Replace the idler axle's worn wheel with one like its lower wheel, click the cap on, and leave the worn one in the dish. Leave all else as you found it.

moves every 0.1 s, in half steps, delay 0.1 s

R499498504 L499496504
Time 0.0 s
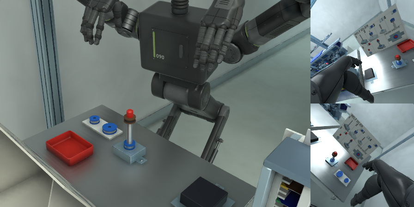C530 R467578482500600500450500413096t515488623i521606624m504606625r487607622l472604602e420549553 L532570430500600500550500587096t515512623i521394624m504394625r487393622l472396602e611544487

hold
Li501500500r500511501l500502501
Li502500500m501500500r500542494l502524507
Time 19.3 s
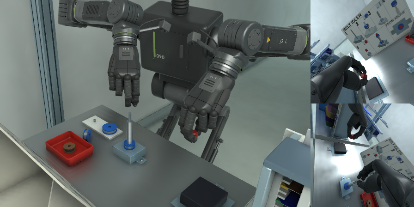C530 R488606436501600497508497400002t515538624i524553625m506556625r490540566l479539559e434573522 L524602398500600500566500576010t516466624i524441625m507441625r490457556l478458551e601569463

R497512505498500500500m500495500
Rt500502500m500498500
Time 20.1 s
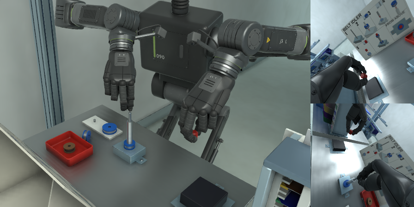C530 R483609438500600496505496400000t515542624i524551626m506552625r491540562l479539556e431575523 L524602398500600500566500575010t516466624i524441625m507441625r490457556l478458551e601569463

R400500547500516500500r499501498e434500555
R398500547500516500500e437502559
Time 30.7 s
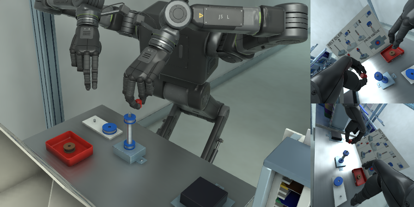C530 R457602464500600495508495400096t515489623i524605624m507606625r490540566l478539560e407571552 L491602432501600498565501576009t515465624i523441625m506442625r490457556l478458551e585558463

R462498539 L494538511
R483498519 L504522499
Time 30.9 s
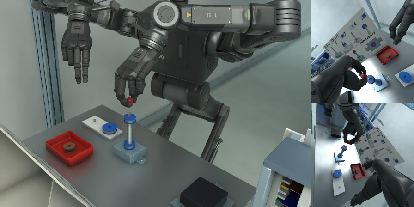C530 R450601471501600495508495400096t515488623i524605624m507606625r490540566l478539560e403572559 L486605436501600497565502576010t515466624i523441626m507441626r490457556l478458551e582557463

hold
hold
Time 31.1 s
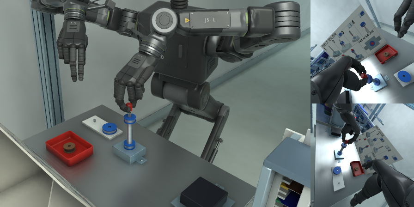C530 R448601473501600496508495400096t515487623i524605624m507606625r490540566l478539560e401573562 L486609436501600498565501576010t515466624i523441626m507441626r490457556l478458551e582558463

hold
hold
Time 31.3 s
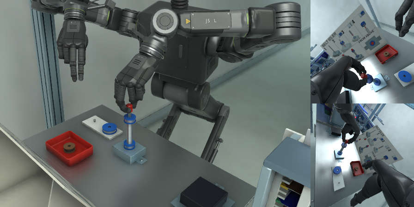C530 R448601473500600496508496400096t515488623i524605624m507606625r490540566l478539560e401573562 L487609436500600498565502576010t515466624i523441626m507441626r490457556l478458551e582558463

hold
R502498500 L502498502
R504498499 L504498501
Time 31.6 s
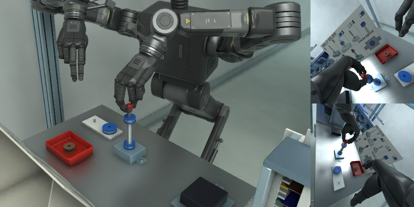C530 R448601473500600496508496400096t515488623i524605624m507606625r490540566l478539560e401573562 L486608436500600498565502576010t515466624i523441626m507441626r490457556l478458551e582558463

hold
hold
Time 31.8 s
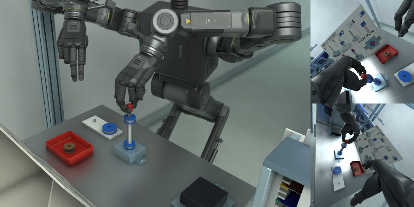C530 R448601473500600496508496400096t515488623i524605624m507606625r490540566l478539560e401573562 L487609436500600498565502576010t515466624i523441626m507441626r490457556l478458551e582558463

hold
L500500502
L502502502498500502500
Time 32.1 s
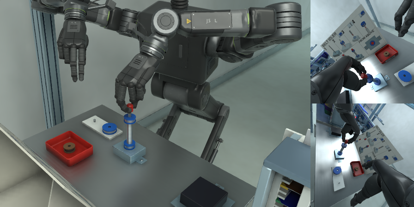C530 R448601473500600496508496400096t515488623i524605624m507606625r490540566l478539560e401573562 L487609436500600498565502576010t515466624i523441626m507441626r490457556l478458551e582558463

L502502502
L502502502
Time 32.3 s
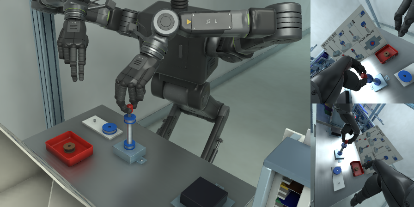C530 R448601473500600496508496400096t515488623i524605624m507606625r490540566l478539560e401573562 L487609436500600497565503576010t515466624i523441626m507441626r490457556l478458551e582558463

L500506502
L500510502
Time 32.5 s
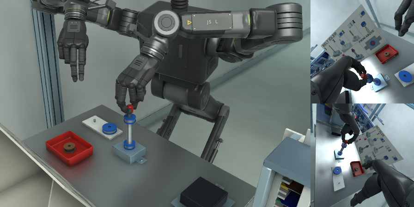C530 R448601473500600496508496400096t515488623i524605624m507606625r490540566l478539560e401573562 L487609436499600497565503576010t515466624i523441626m507441626r490457556l478458551e583558463

hold
hold
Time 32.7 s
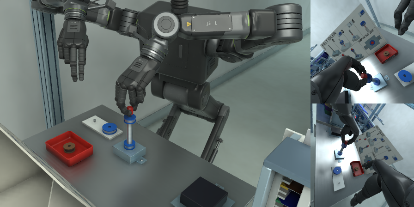C530 R448601473500600496508496400096t515488623i524605624m507606625r490540566l478539560e401573562 L487611436499600497565503576010t515466624i523441626m507441626r490457556l478458551e583559462

hold
L500504500506500497500t500490497i499506498m499505498
